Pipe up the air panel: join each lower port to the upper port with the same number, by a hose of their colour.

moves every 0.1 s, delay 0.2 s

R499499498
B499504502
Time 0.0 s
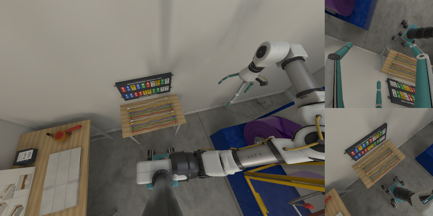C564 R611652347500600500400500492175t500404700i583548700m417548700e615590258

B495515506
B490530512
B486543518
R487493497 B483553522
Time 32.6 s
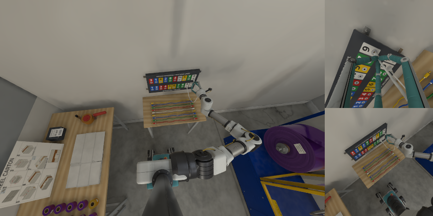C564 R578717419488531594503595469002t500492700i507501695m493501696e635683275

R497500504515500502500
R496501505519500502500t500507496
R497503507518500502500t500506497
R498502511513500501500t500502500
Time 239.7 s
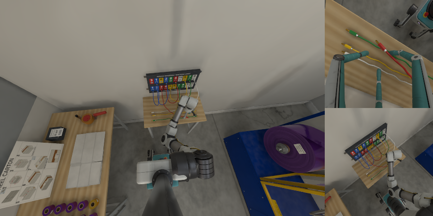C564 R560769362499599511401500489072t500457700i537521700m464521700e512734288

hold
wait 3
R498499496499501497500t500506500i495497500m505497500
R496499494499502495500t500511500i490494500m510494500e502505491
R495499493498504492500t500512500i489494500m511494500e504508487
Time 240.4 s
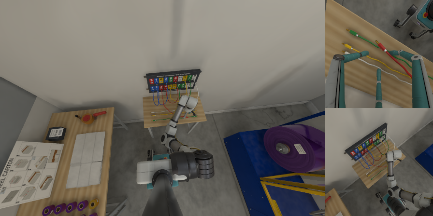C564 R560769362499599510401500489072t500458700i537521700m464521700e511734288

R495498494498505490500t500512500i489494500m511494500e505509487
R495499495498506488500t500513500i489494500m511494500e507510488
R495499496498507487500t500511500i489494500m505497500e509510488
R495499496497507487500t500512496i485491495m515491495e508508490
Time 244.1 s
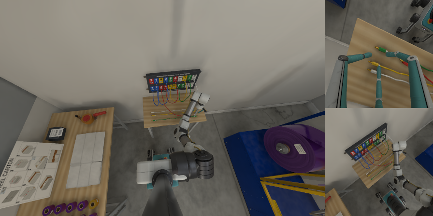C564 R590778368500600498400500499050t500469700i527515700m473516699e538734301

R493495498500499496500t500507500i494497500m505497500
R483487496500498490500t500512500i490494500m509494500
R469478493500496482500t500512500i489494500m510494500e472507482
R457470491499495475500i495497500m504497500
R450467489499495470500m501500500
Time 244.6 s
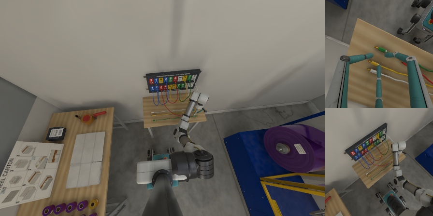C564 R588777368504600498400504499037t500476700i522512700m478513699e536735299

R448467489501495468500t500507498i491495497m508496498
R450475488503496467500t500501500i498499500m503499500
R452487489506495468500
R455507489506495470500m498501501
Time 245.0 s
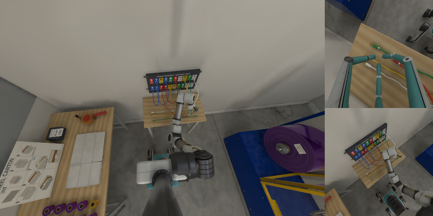C564 R575765365538592499408538493016t500486699i512507698m487508699e522739286

R457529491506495474500t500499500
R458538492504496480500
R457533493502497487500
R463520495
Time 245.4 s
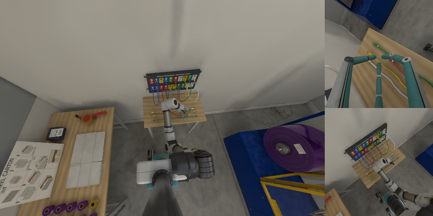C564 R564765363564576506424564492020t500484700i514508700m486508699e519743275

R475509496501499498500
hold
R496500498
R498499499
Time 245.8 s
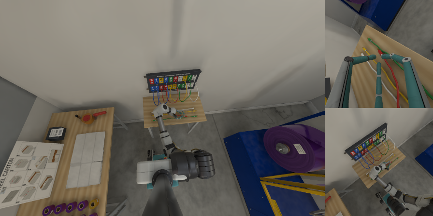C564 R553774362573568509432573491020t500483700i514508700m486508699e516744269

hold
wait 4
R507506501500501500500
R514514502
R516522502
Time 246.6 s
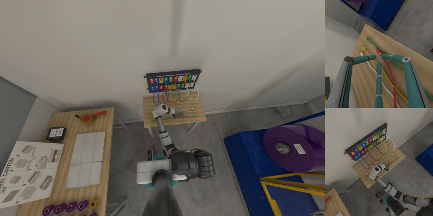C564 R552774361572568510432573491020t500483700i514508700m486508699e516744268

R512524501500501500500
R505518499
R501509499
hold
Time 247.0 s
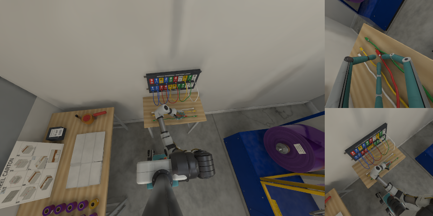C564 R556780362572568509432573492020t500483700i514508700m486508699e518745268

hold
Ri501503500
Ri501504501
Rt500508500i477489490m523487490
Ri477489490
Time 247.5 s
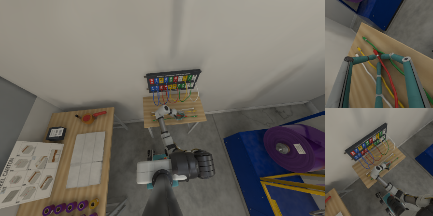C564 R556783362572569508432573492019t500483700i514506699m486508699e519745269

Ri482490491m518490491
hold
hold
hold
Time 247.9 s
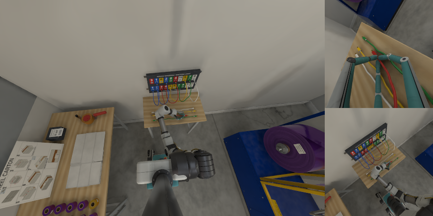C564 R557783362572569508432573492005t500488701i507500696m493501696e519745268

hold
hold
hold
hold
R497489500
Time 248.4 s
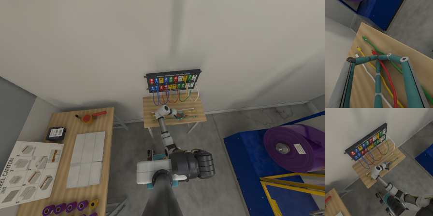C564 R556783362572569509432573492005t500488701i507500696m493501696e519745268

R494480500
R491472500
R490472499
R492479499
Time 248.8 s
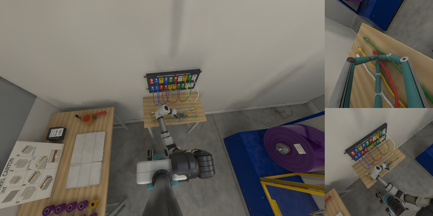C564 R556780362572569509432573492005t500488701i507499696m493501696e518745269

R496488499
hold
hold
R499498499500500499500
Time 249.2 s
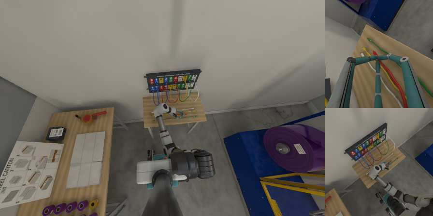C564 R553773362572569509432573492005t500488701i507500696m493501696e516744270

hold
hold
hold
hold
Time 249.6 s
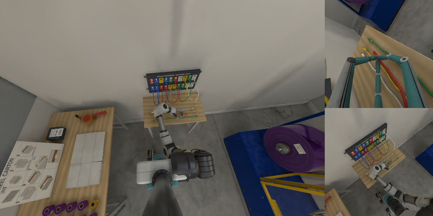C564 R553773362573568509432573492005t500488701i507500696m493501696e516744270

Re510503504
Re518505506
R497497499501497500500e522507502
R491494496502489499500e520509487
R482488493504480498500
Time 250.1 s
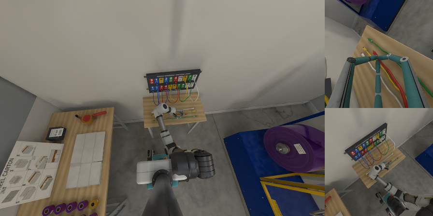C564 R553773362573568509432573492005t500488701i507500696m493501696e519744271

R472479489505471497500
R464468489507466497500
R456457489509465498500
R451448490510467500500
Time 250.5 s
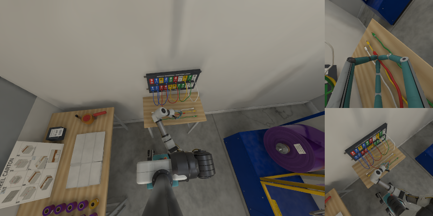C564 R547769362570566528437575480005t500488701i507500696m493501696e525748263

R449441490510469502500
R449439490510470504500e502502479
R450438491510469505500e502502483
R451438492510468504500
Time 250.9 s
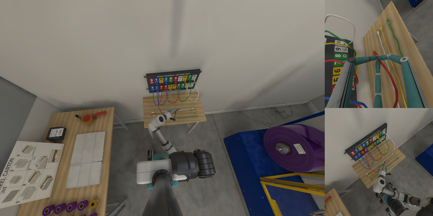C564 R531752361553561559447578466005t500488701i507500696m493501696e530751251

R452437493510467502500
R452437494508467500500
R451438496507468497500
R449439499506470493500
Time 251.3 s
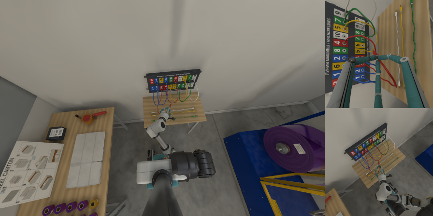C564 R513731361525555579458580457005t500488701i507500696m493501696e531751248

R447440503505473490500e484489554
R447445512505476487500
R450457526505479486500
R457476541505482486500
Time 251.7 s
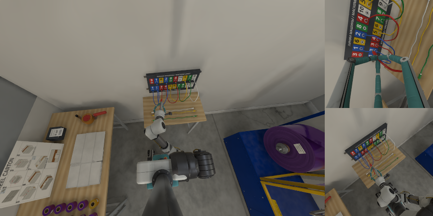C564 R495711362501549587480585452005t500488700i507500696m493501696e529750259

R469499555504486489500
R481517565503491493500e518494530
R489528571502494497500e519495524
R492530570e515494522
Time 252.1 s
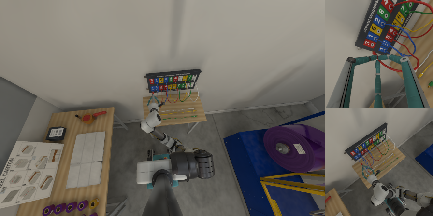C564 R481704375491546588502589454005t500488700i507500696m493501696e526745277

R493527562501498500500e511493521
R495521549e507493517
R497513530
hold
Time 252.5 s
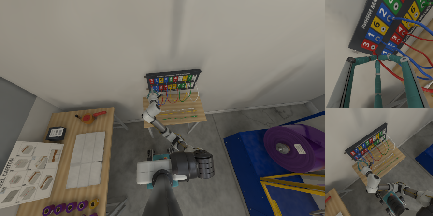C564 R478713397489545589506589455005t500488700i507500696m493501696e531742285

R499502503
hold
hold
hold
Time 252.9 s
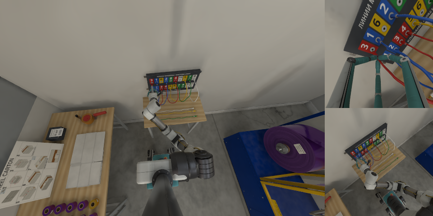C564 R478716403488545589506589456005t500488700i507500696m493500696e532741287

R499499499
hold
hold
R501497501
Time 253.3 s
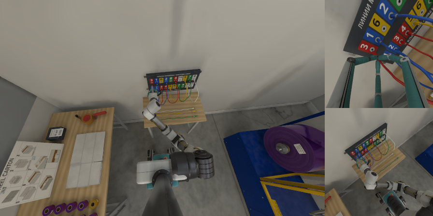C564 R478716403488545589506590456005t500488700i507500696m493500696e532741287

R503496503
R503497505
R501498505
R498500504
R497501503
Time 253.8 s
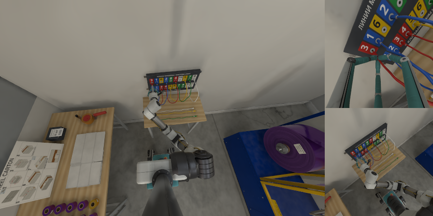C564 R478715404488545589505590456005t500488700i507500696m493500696e532741288

R497501504
R497500505
R498499504
R498499503
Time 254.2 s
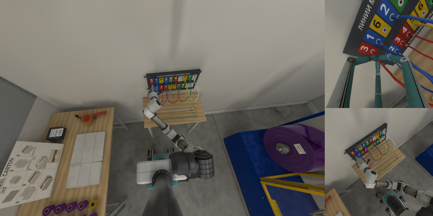C564 R478716406488545589505589456005t500488700i507500696m493501696e532741289

hold
hold
R498501502506500501500
R498503503512500501500
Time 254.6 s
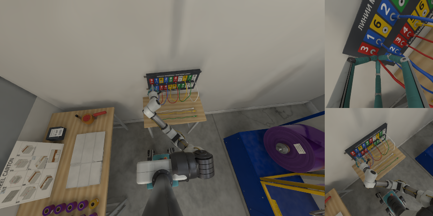C564 R478716407488545589505589456004t500489700i507500696m493501696e532740290

R498505503517500502500
R497505504519500502500
R496505504519500502500
R496505505518499502500
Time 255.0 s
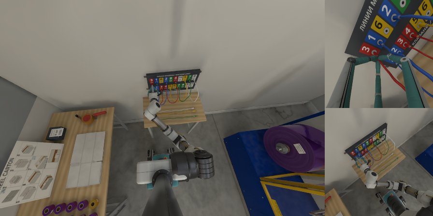C564 R478716408488531594504595469004t500489700i507500695m493501695e537744285

R497504507514499501500e509506489
R497502512e503501498
R497500516
R498500517
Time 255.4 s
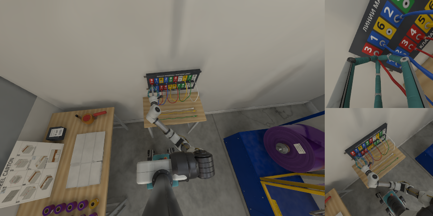C564 R477717409488516598502599484004t500489700i507500695m493501695e540746281

R499500516
R499500515t500503500
hold
R499501511t500504500
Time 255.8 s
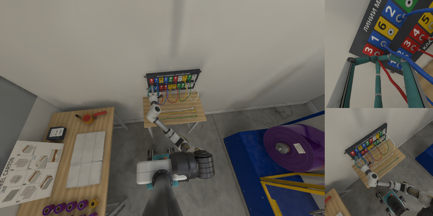C563 R476716413487514598502599486003t500490700i507500694m493501694e540746283

Rt500505499
Rt500506499
hold
Rt500507499
R499502508
R500502501t500508499
R501502496
R501502494t500504499i484493493
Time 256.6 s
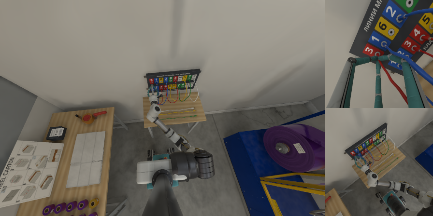C563 R476716413487514598502599487003t500491700i507501695m493502695e540746283

R500501495t500502499
Rt500501499
hold
hold
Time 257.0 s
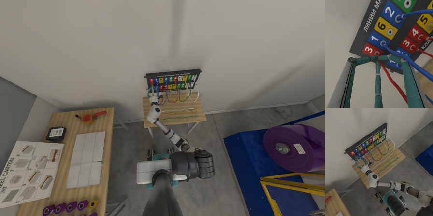C564 R477716409487514598502599486003t500490700i507500695m493501695e541746280

hold
R500499497
R500499496
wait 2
Rt500503499
hold
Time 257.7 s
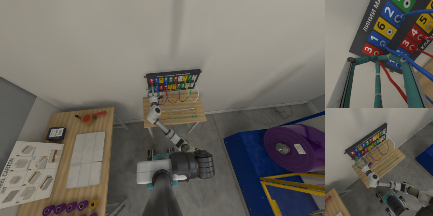C564 R477717408487514598502599486004t500488700i507499695m493500695e542746279

hold
Rt500494499i509511505m491510505
R500498493t500493499i510513506m489512506
R501495479i511514505m489513505
R503490461500501500500t500499500i503503501m497503501
R505486441499502501500t500501500i499497499m502498499
R506485427498504501500i497496499m503496499e496513454
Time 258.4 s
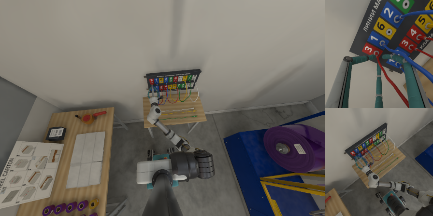C564 R478717407487514598502599486026t500482699i516512701m483511701e542747278

R508486420498507502500
R510490419497510502500
R521499426495515504500
R534509437493520505500
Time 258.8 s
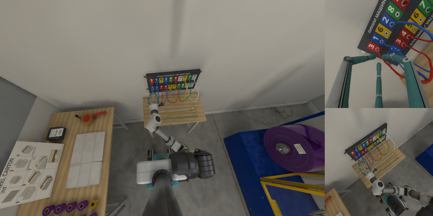C564 R480712386490516598501599484022t500483699i515509700m485509700e541751264

R548521456493524506500
R558530475493527506500
R563536492493529506500
R565539503492530506500
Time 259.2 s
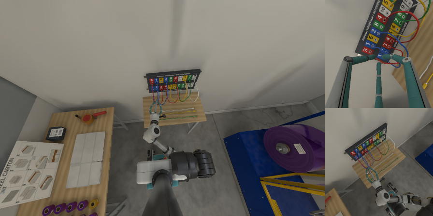C564 R490715365508522597492597478021t500483699i515509700m485509700e538752247

R565540510492530506500
R564540514491529506500
R565540517490528506500
R564540519489527507500
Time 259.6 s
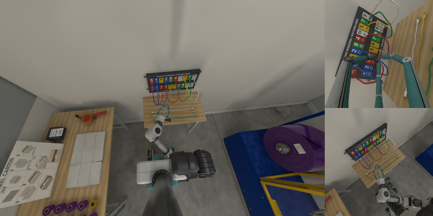C564 R514728363536532588478594475021t500483699i515509700m485508700e535752241

R565541519488526508500
R564543519488525509500
R563545519487524510500
R560548518487524510500
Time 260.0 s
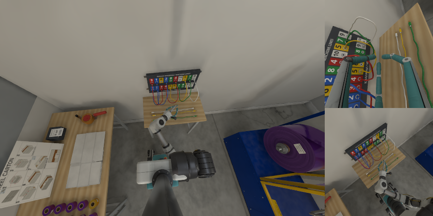C564 R537742368558544568463589474021t500483699i515509700m485508700e530751247

R554553516487525510500
R548557514488526510500
R546548511490522508500
R545534508493516505500
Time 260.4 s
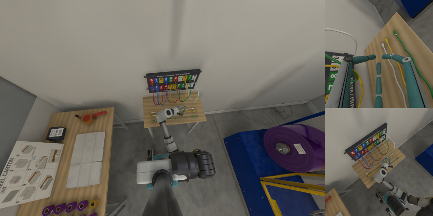C564 R558760372568560543446580474021t500483699i515509700m485508700e526749260

R535517504496509503500
R520507501
R507501500
hold
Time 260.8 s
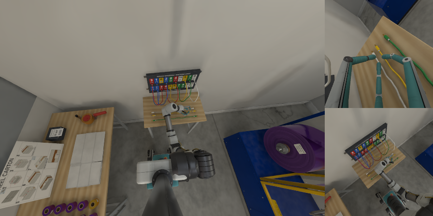C564 R573774374570568522435573480021t500483699i515509700m485508700e528747271

hold
hold
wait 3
R506504501
R513509503
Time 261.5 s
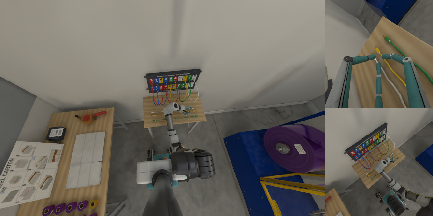C564 R575774374570568521435573480021t500483699i515509700m485508700e528747272

R518514504
R517517504
R511518502
R505518500
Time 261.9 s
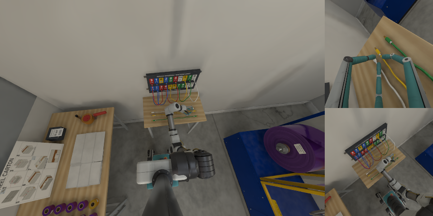C564 R580779376570568521435573480021t500483699i515509700m485508700e531747272

R501513499
hold
Rm500501500
Rm500503500
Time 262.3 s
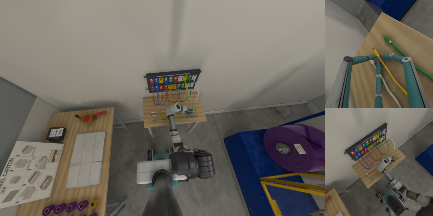C564 R581783376570568521435573480020t500483699i514507700m486507700e533748272

Ri501503500
Ri501504500
Rt500509500i474488489m526488489
hold
Rt500506500
hold
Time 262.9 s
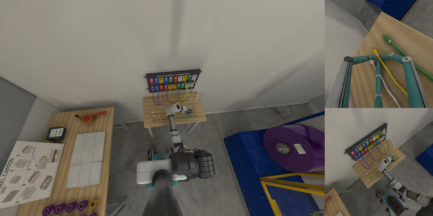C564 R581784376570568521435573480009t500486699i508504697m492504697e533748272

hold
hold
hold
hold
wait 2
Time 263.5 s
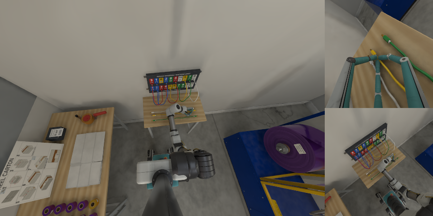C564 R581784376570568521435573480005t500488700i507500696m493500696e533748272

R497488499
R494477499
R491468499
R490467498
R492476498
hold
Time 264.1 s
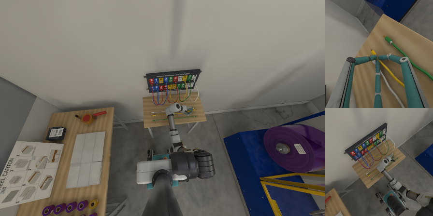C564 R580779376570568521435573480005t500488700i507500696m493500696e532747272

R498494499
R499497499
hold
hold
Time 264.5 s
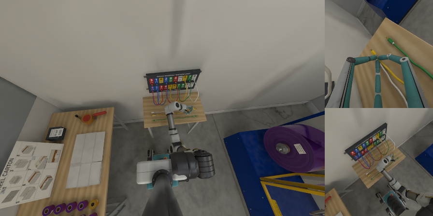C564 R578773376570569521435573480005t500488700i507500696m493500696e530747273

R497496491501494500500
R495492483501487499500
R492486473502479499500
R490480467502474499500
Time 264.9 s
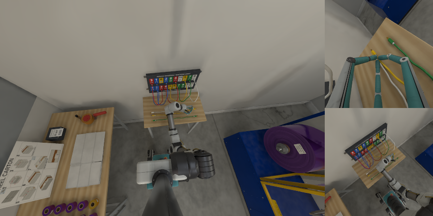C564 R578772374569568523435573478005t500488700i507500696m493500696e530747272

R485470465502471497500
R480461465503470495500
R474449467506471490500
R470442468510473486500
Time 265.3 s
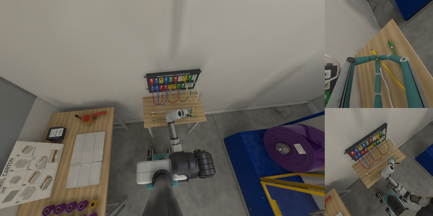C564 R574766366560567544445575462005t500488700i507500696m493500696e535752255

R468438472516476482500
R468439476520477480500e543494446
R467441484521475483500e552491454
R468446493518472487500
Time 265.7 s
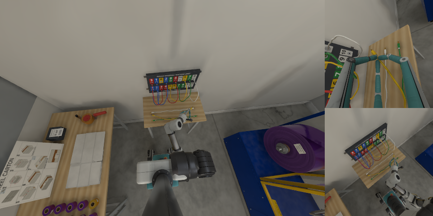C564 R564746359553551568470586459005t500488700i507500696m493500696e545753236

R472456507511470493500
R477470518504472497500
R482483526498476500500
R487493529494480501500
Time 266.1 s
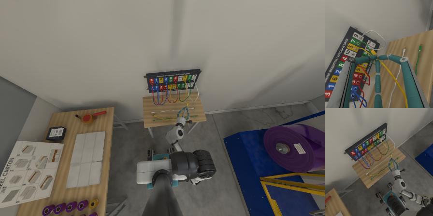C564 R553728359534530589494595470005t500488700i507500696m493500696e562750225

R490499530491484502500
R493503529489486502500
R494504528487488502500
R495506528486488502500
